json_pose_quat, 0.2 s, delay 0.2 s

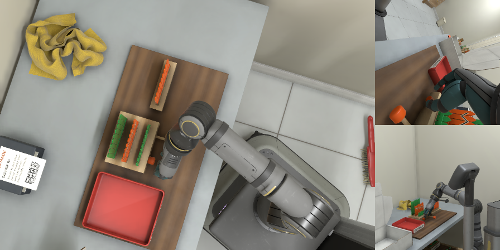R 397 121 61, 33 14 -93, -40 92 0, 17, tips 12 19 105, 13 59 105, 5 37 62. Camera 334 93 1268, 6 -7 -100, -76 -65 0
{"arm": {"position": [0.397, 0.121, 0.061], "rotation": [0.179, -0.201, 0.962, 0.037], "gripper": 0.017, "thumb": [0.012, 0.019, 0.105], "index": [0.013, 0.059, 0.105], "middle": [0.005, 0.037, 0.062]}}

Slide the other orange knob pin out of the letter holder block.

{"arm": {"position": [0.397, 0.124, 0.061], "rotation": [0.179, -0.201, 0.962, 0.038], "gripper": 0.016, "thumb": [0.013, 0.019, 0.105], "index": [0.013, 0.058, 0.105]}}
